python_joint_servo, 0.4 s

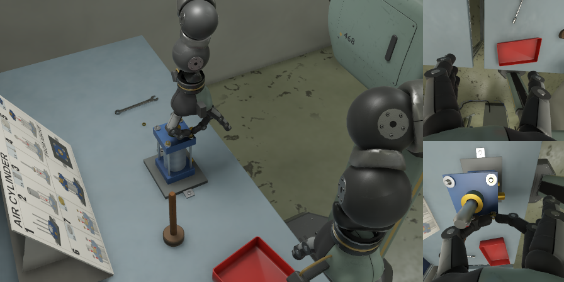R joints 110 30 -113 111 -71 12 -13, 489 -135 157, 0 0 -100, -100 -3 0, 4, tips 0 -12 129, 23 89 139, 0 10 131, -23 89 140. L joints -33 139 32 90 -77 39 -148, 536 401 340, 0 0 -100, 0 -100 0, 126, tips 0 76 145, 23 -74 147, 0 -74 147, -23 -74 147. Torso joints 816. Base. Camera 866 606 996, -35 -60 -72, -88 47 4
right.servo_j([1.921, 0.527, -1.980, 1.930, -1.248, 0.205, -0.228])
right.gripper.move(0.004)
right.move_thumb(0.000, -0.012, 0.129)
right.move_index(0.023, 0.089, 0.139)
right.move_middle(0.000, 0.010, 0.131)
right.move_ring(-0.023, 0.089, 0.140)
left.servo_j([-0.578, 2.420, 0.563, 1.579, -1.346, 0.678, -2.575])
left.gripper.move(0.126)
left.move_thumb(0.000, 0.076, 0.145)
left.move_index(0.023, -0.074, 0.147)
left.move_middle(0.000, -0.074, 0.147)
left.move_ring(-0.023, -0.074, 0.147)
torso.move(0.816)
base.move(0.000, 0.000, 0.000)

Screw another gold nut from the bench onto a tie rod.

right.servo_j([1.918, 0.525, -1.978, 1.925, -1.251, 0.202, -0.143])
right.gripper.move(0.000)
right.move_thumb(0.000, -0.004, 0.124)
right.move_index(0.023, 0.078, 0.145)
right.move_middle(0.000, -0.003, 0.124)
right.move_ring(-0.023, 0.079, 0.145)
left.servo_j([-0.579, 2.422, 0.563, 1.576, -1.347, 0.679, -2.576])
